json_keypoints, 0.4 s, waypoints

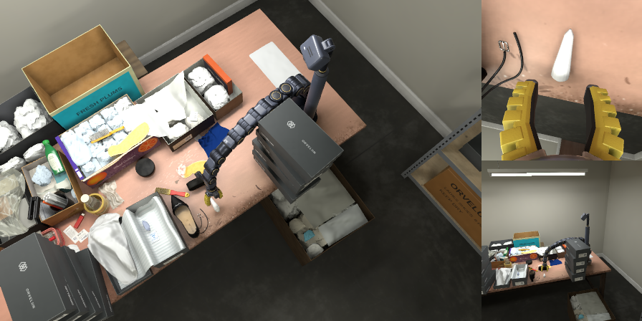R 322 518 74, -8 27 -96, -69 -71 -15, 46. Camera 85 902 1721, 8 -33 -94, -98 -17 -3
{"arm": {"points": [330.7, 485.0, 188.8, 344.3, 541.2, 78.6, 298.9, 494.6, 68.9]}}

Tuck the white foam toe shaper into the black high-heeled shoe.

{"arm": {"points": [330.4, 476.7, 174.0, 339.8, 544.6, 70.3, 295.0, 500.4, 57.2]}}
